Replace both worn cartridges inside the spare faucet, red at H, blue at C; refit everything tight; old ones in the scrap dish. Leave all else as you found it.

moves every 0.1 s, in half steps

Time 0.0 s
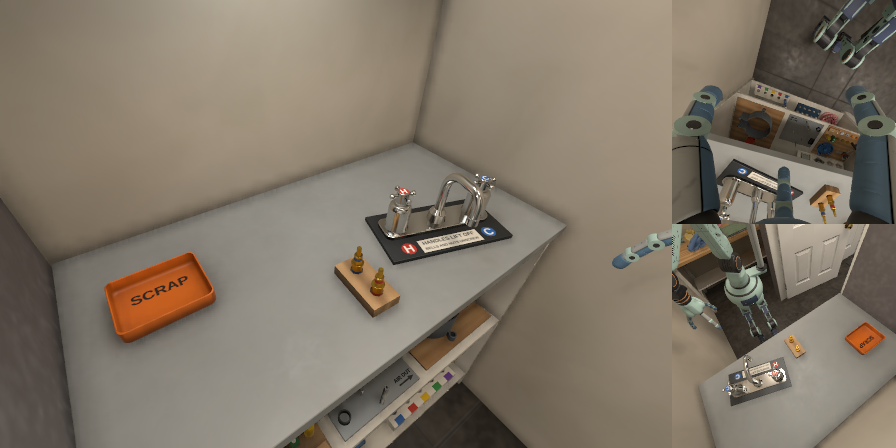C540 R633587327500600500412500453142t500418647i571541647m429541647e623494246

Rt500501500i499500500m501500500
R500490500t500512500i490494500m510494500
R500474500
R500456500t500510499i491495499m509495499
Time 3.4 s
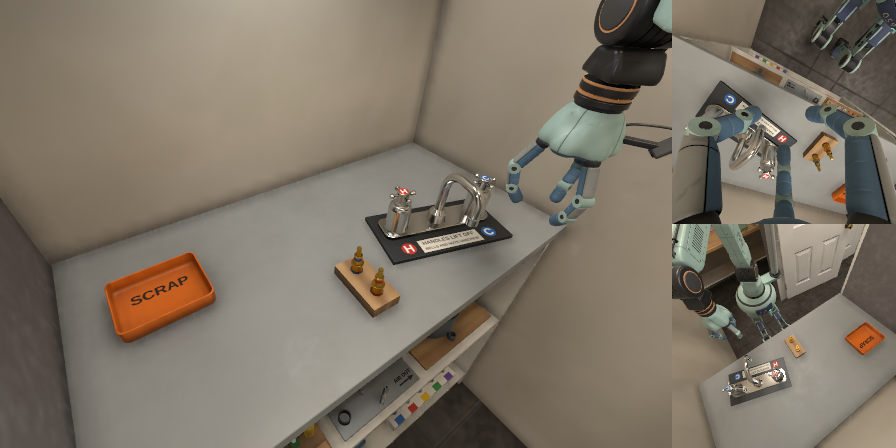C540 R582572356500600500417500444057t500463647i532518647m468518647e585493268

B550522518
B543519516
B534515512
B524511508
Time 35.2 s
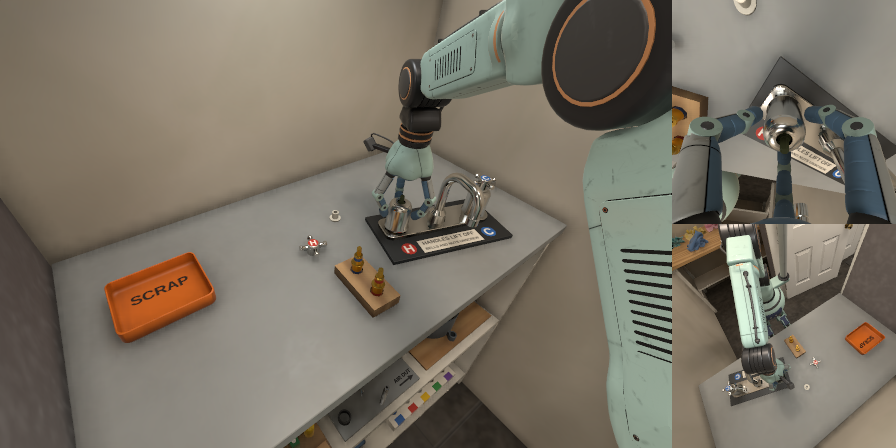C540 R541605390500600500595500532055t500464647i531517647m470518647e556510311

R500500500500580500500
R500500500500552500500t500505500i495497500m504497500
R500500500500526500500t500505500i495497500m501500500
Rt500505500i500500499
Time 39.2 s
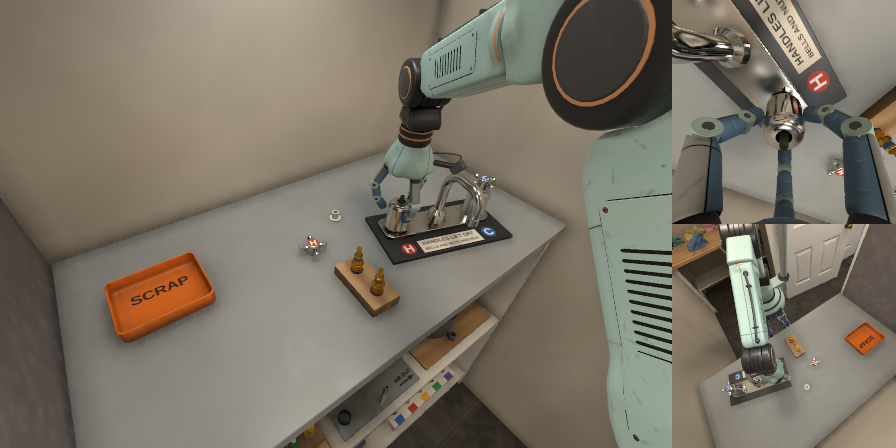C540 R541605390500600500419500442053t500466646i530516647m470518646e556510311

R500500500500612500500t500499500
R500500500500610500500t500499500
R500500500500610500500
R500500500500610500500
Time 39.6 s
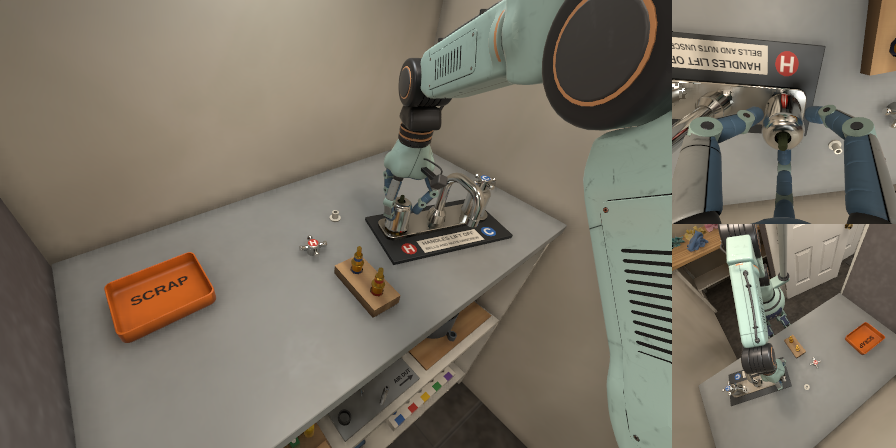C540 R541605390500600500402500521054t500465646i531517647m470518646e556510311

R500500500500612500500
R500500500500610500500
R500500500500610500500
R500500500500610500500
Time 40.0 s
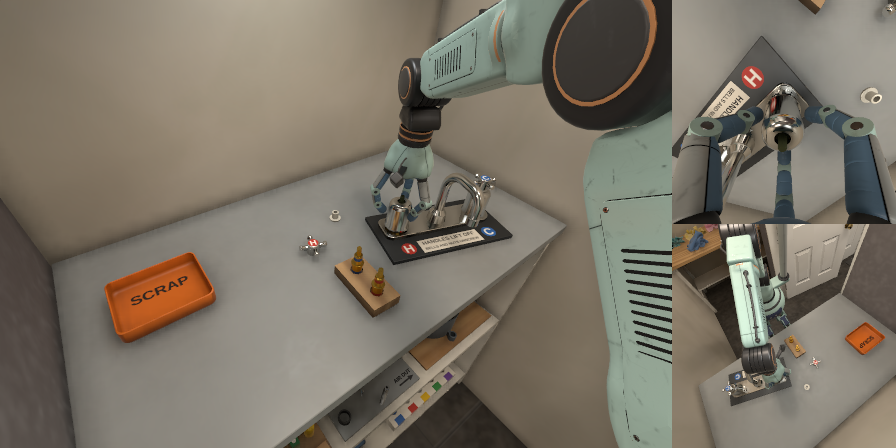C540 R541605390500600500450500587054t500465646i531517647m470518646e556510311

R500500500500610502500
R500500500500610502500
R502500500500610500500
R500500500500612500500
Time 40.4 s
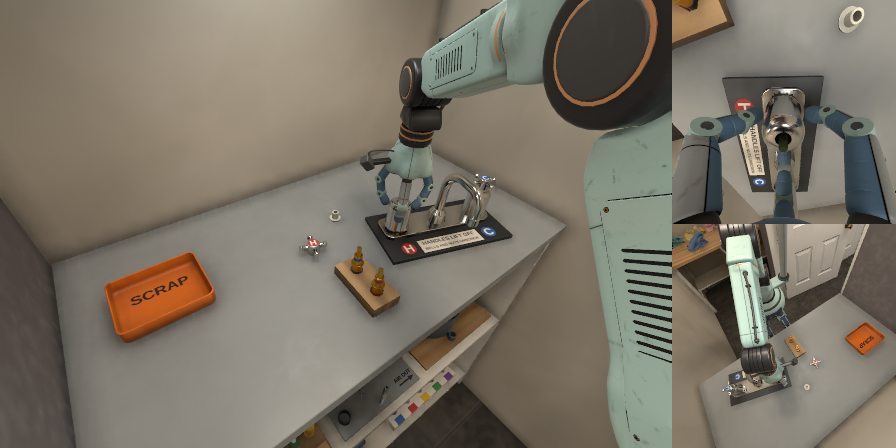C540 R541605390500600500530500595054t500465646i531517647m470518646e556510311

R500500500500612500500
R500500500500612500500
R500500500500610500500
R500500500500610500500
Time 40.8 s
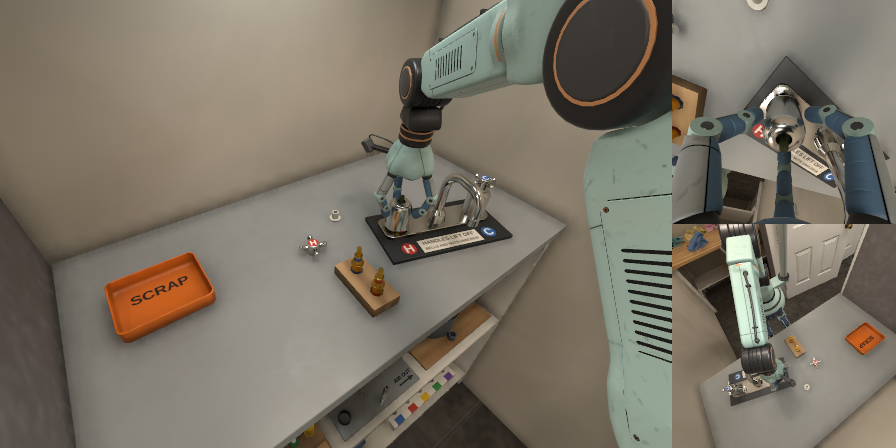C540 R541605390500600500591500542054t500465646i531517647m470518646e556510311

R500500500500606500500t500505500i495497500m504497500
R500500500500582500500
R500500500500552500500
R500500500500526500500t500504500i495497500m499500500
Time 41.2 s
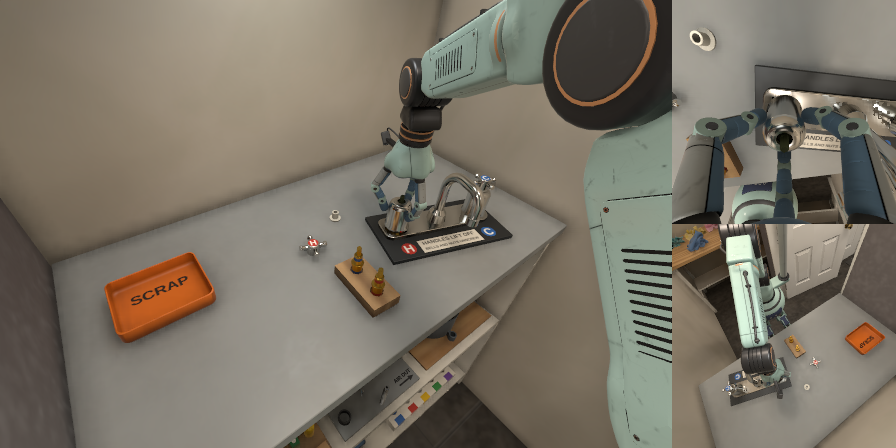C540 R541605390500600500600500490047t500469647i527515647m472516647e556510311

Rt500503499i495498498m504497498
Rt500509497i487494495m513492495
Rt500515494i480490490m520488491
R500500500500496500500t500515494i479489490m521487491
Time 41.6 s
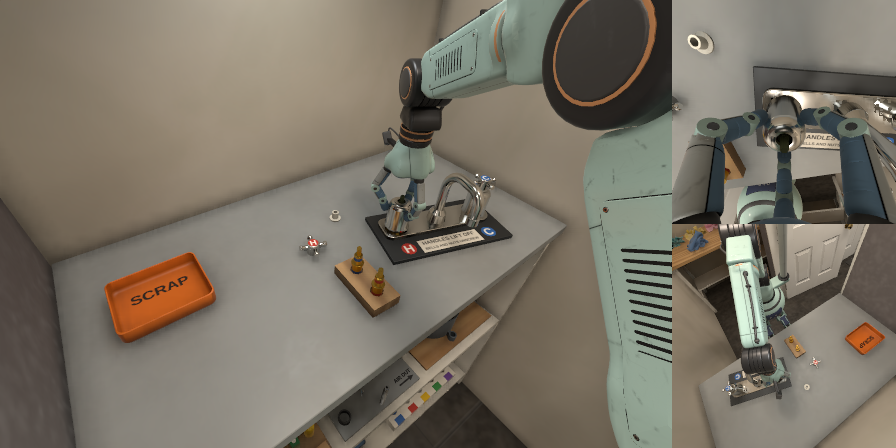C540 R541605391500600500599500489043t500471646i525514646m474516646e556510311

R500498500500478500500
R500498500500454500500
R498498500500426500500i480489491
R498496500500406500500
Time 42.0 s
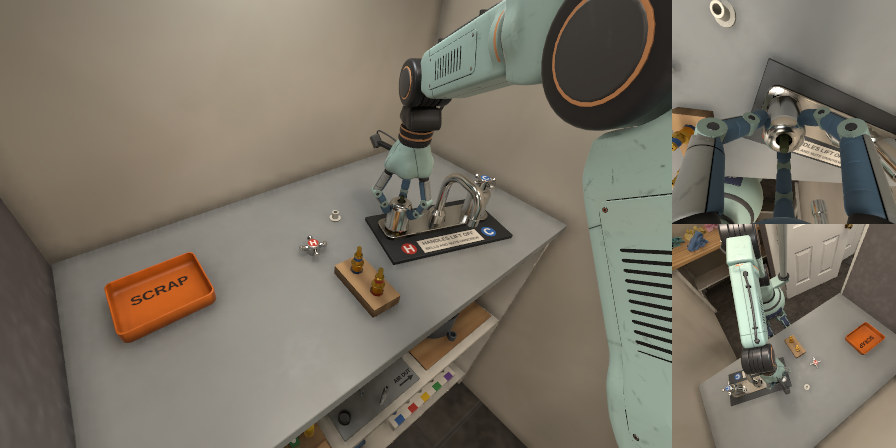C540 R541605391500600500595500531043t500471646i525514646m473515646e556510311

R500496500500396500500
R500496500500394500500
R500496500502396500500
R500496500502396500500
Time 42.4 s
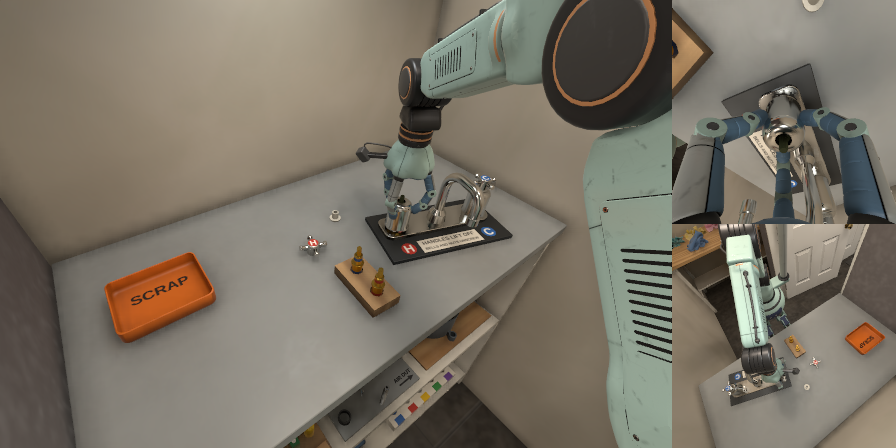C540 R541605390500600500546500589043t500471646i524514646m473515646e556510311

R500496500500394500500
R500496500500394500500
R500494500500394500500
R500494500500394500500t500516494i482490491m522490491
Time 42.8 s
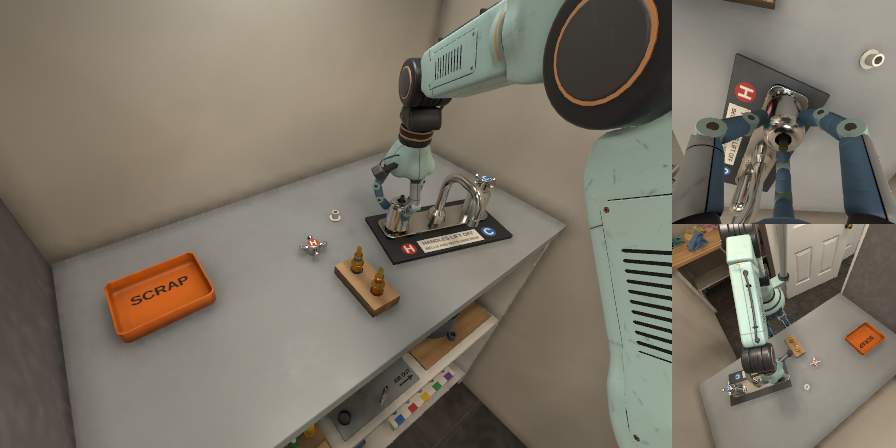C540 R541605390500600500469500595043t500471646i525514646m473514646e556510311

R500494502500394500500
R500494502500394500500
R500494502500394500500
R500492502502394500500
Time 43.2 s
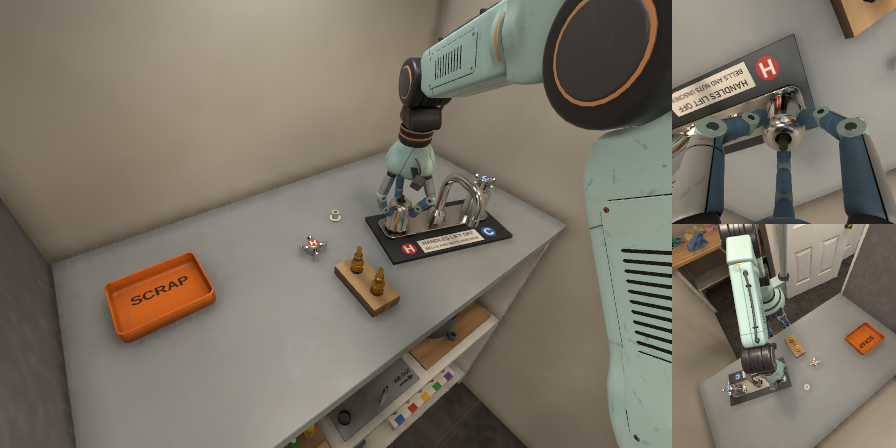C540 R541605390500600500410501544043t500471646i525513646m474515646e556510311

R500492502502396502500
R498492502500394500500
R498492502500394500500i480491491m519489491
R498492502500394500500
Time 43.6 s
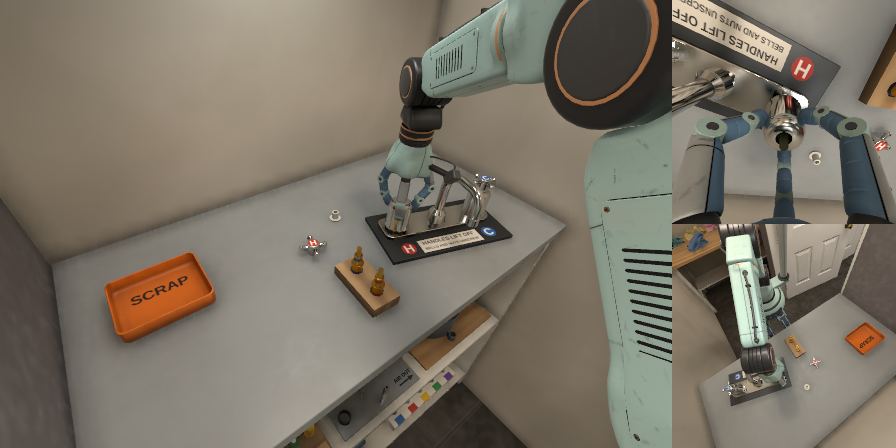C540 R541604390500600500406500467043t500471646i526513646m474515646e556510311

R498492502500396500500
R498492502502394500500
R498492502502394502500
R500498498500400500500
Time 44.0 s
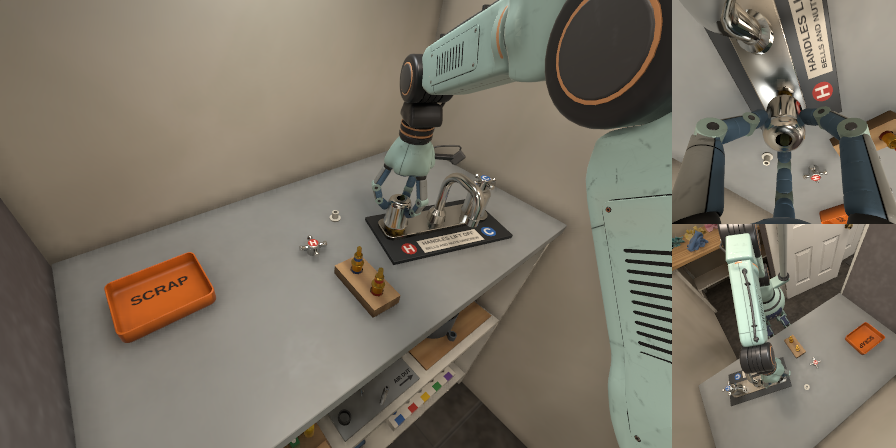C540 R541603391500600500457500410043t500471646i525514646m474515646e556509310

R500502500500418500500
R500502500500440500500
R500500500500468500500
R500500498500490500500
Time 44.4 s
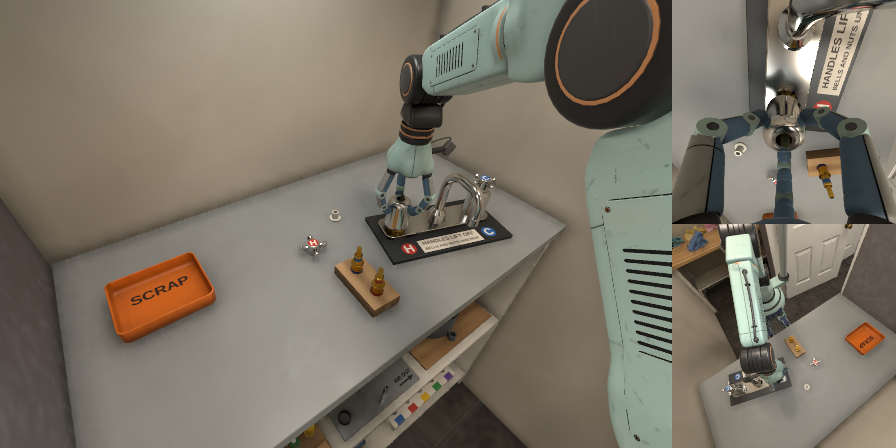C540 R541604391500600500493500400043t500471646i525514646m474515646e556509311

R500500500500498500500
R500500500
R500496500
R500478500
R500456500
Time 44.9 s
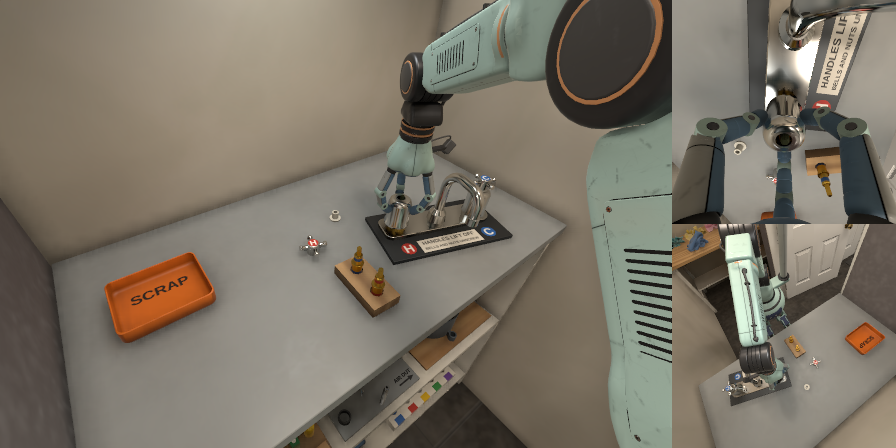C540 R541602391500600500494500400043t500471646i525514646m474515646e556509310

R500438498i479491491m519487491
R500428498
R500426500500504500500
R494430499500510500500
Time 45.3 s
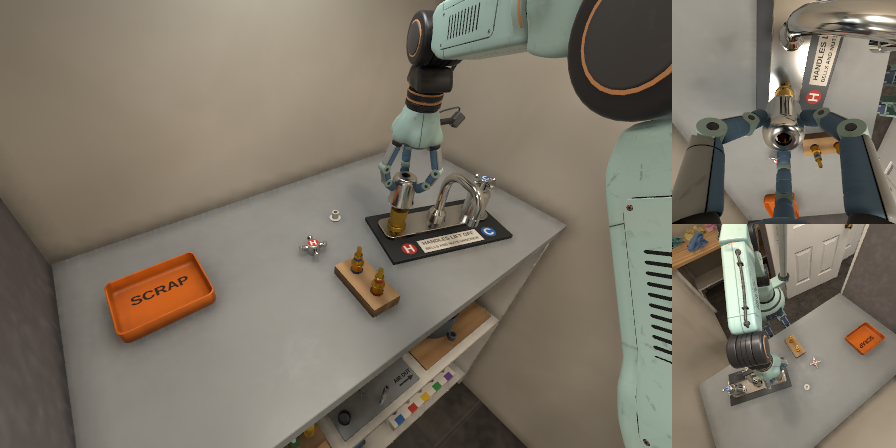C540 R541587390500600500492500400042t500471646i524515646m474515646e557506306

R477448495498524500500i482490492
R455472490498542500500
R432506485500564500500
R416532482500580500500
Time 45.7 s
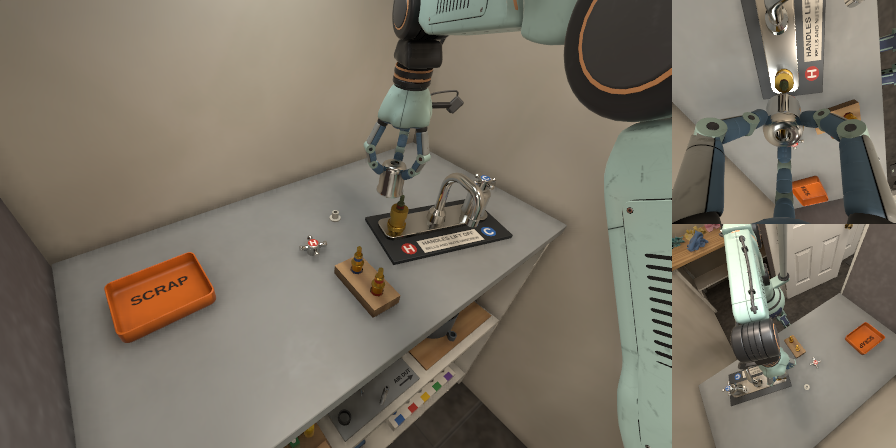C540 R532581389500600500462500407042t500471646i523515646m474516646e554506305

R416556482500588500500i483488492
R426574484500590500500
R445586488500576502500
R463590492500558502500
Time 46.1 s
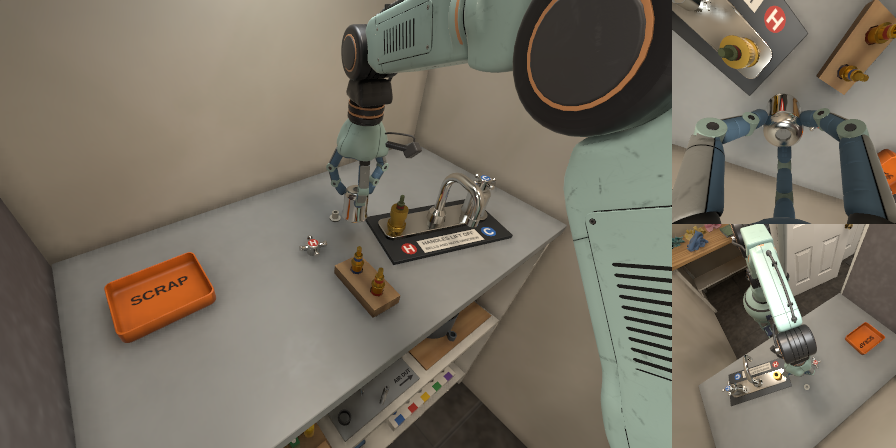C540 R516596385500600500415500447042t500471646i524515646m474516646e548510307

R482580498500536502500
R494560501500520500500
R500540500
R500522498i484488492m519486491
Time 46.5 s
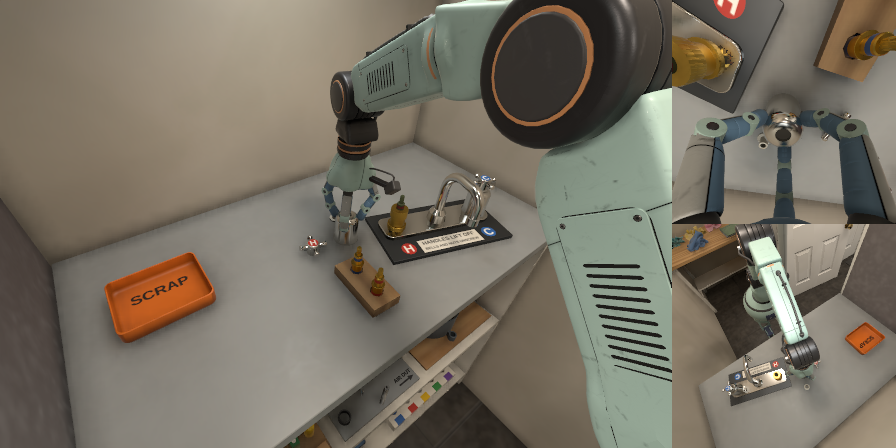C540 R514609385500600500407500464042t500471646i523515646m474516646e545513311

R500514498
Rt500512496i488491495m514489494
Rt500504499i496497499m505496499
R502512500t500499500i501501500m499501500
